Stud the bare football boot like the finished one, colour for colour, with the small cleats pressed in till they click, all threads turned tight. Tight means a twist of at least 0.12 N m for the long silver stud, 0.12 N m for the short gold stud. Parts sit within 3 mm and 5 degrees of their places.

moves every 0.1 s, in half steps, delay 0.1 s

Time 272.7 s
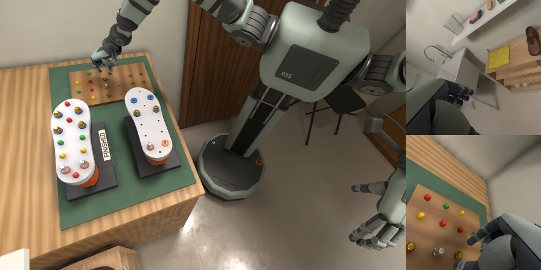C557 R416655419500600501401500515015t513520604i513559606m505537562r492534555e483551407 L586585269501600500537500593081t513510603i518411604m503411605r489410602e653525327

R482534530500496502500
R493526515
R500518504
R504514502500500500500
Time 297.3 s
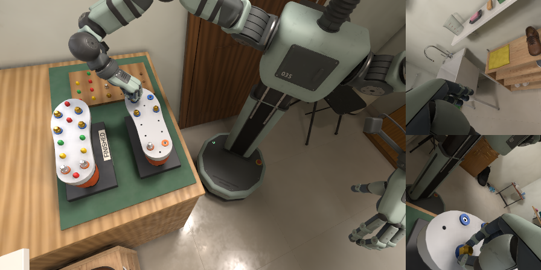C557 R459633365500600500595500468003t512528604i513552605m505537558r492534552e484551399 L585585269501600500537500593081t513510603i518411604m503411605r489410602e653525328

R506496501500606500500m500500497r500500498
R504496502500604500500e538438519
R504496502500604500500t503512496r500500498
R504496502500604502500m500500498r500501498
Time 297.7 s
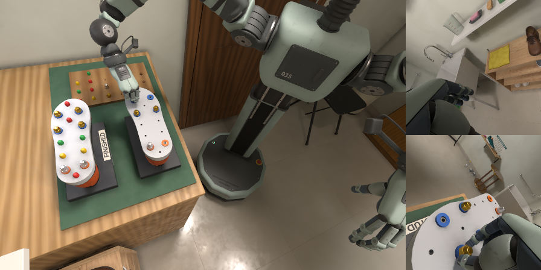C557 R459633366500600501542501409004t512528605i513552605m505537555r492534550e492537403 L586585269501600500537500593081t513510603i518411604m503411605r489410602e653525327

R504498500500604502500
R504498500500604500500e552458470
R504496500500606500500m500501499r500501499
R504498500500606500500
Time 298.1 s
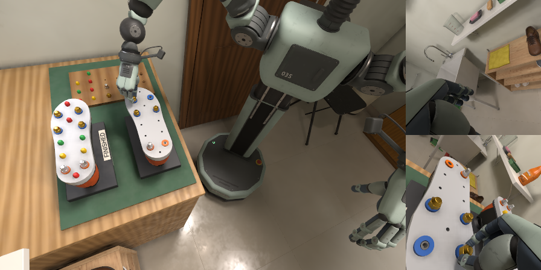C557 R458633366500600501463501407003t512529604i513552605m505537554r492535548e504527397 L586585269501600500537500593081t513510603i518411604m503411605r489410602e653525327

R504498500500600502500
R504498500500594502500e569492412
R504498500500592500500
R504498500500592500500e567514414
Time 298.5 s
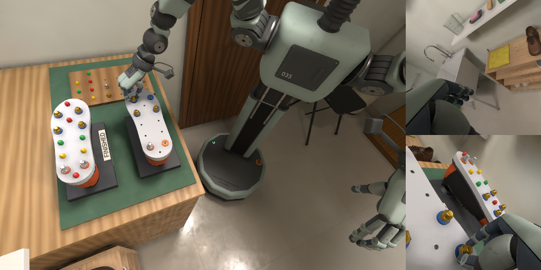C557 R459633366500600501410500457004t512529604i513552605m505538553r492535547e519525380 L586585269501600500537500593081t513510603i518411604m503411605r489410602e653525327

R504498500500596500500
R504498502500602500500
R504498502500604500500
R502498500500606500500
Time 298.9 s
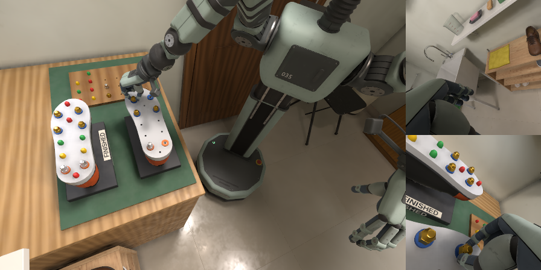C557 R459633365500600501404500529004t513529604i513552605m505538553r492535547e529531365 L586585269501600500537500593081t513510603i518411604m503411605r489410602e653525328

R502498500500608500500
R502498502498608502500
R502498502498606500500
R502498502500606498500
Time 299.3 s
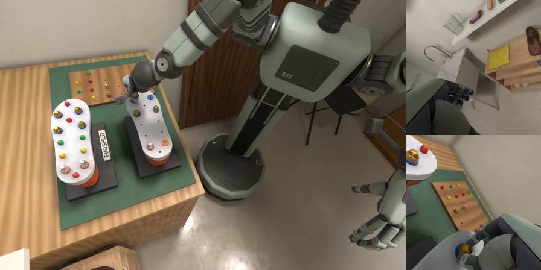C557 R459633365499600500456499590004t513529604i513552605m505538553r492535547e521538362 L586585269501600500537500593081t513510603i518411604m503411605r489410602e653525328

R502498502500606498500
R504498502500604500500
R504498504500604500500
R502498504498606498500
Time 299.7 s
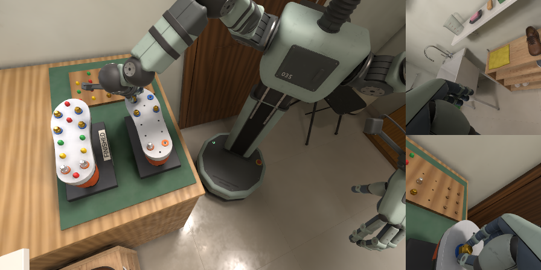C557 R458633365499600501534500594004t513529604i513552605m505538553r492535547e504546367 L586585269501600500537500593081t513510603i518411604m503411605r489410602e653525328

R502498504498606498500t502506498i501493498
R502498504500604498500t500501500i500499500
R502498504500588498500t501500500i500501500
R504498502500546500500t501500500i500501500
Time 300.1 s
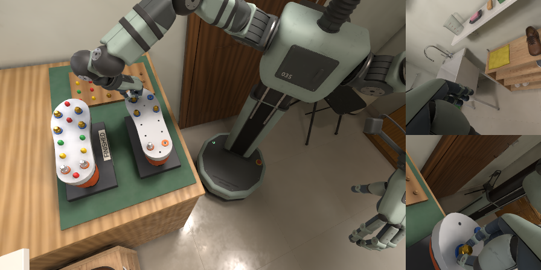C557 R458633366500600501594500535006t512527605i513553605m505538553r492535547e490552381 L586585269501600500537500593081t513510603i518411604m503411605r489410602e653525328

R504498502500512500500t501500500i500501500
Rt501499500i500501500
Rt501496500i500504500
Rt501494500i500505500m500500503r500499503
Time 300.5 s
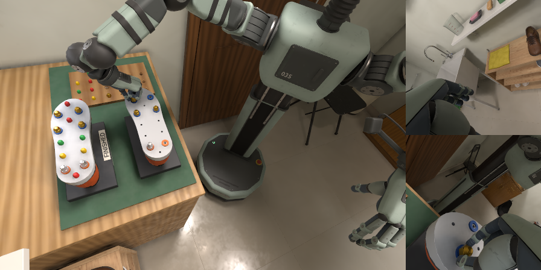C557 R458633366500600501596500529008t513525605i513555605m505538553r492535547e489553382 L586585269501600500537500593081t513510603i518411604m503411605r489410602e653525328

Rt500495500i500504500m500500505r500499504
Ri499501500r500499505
R504498502500494500500m500500505r500499505
R504498500500460502500m500499504
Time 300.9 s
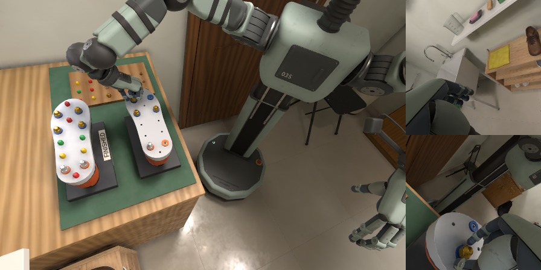C557 R458633366500600501595500531015t513520605i513558605m505537558r492534553e489552382 L585585269501600500537500593081t513510603i518411604m503411605r489410602e653525328

R504498500500418502500r500500503
R506496500500398502500m500500503
R506496500500396502500m500500502
R504498502500396502500
